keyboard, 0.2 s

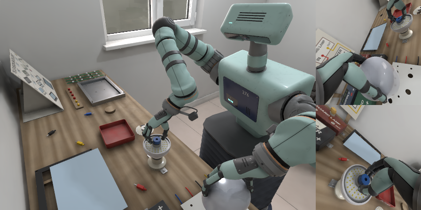R -4 463 495, -1 100 0, -96 -1 -29, 32, tips 12 17 104, 17 62 105, 3 61 105. L 158 398 259, 0 100 0, 100 0 -2, 81, tips 14 13 102, 18 -89 104, 4 -89 106. Base. Camera 591, 0 54 84, 100 0 0

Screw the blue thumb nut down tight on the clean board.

R> w1 q24 x3 thumb 0 2 0 index 0 -2 0 middle 0 -4 0 L> x6
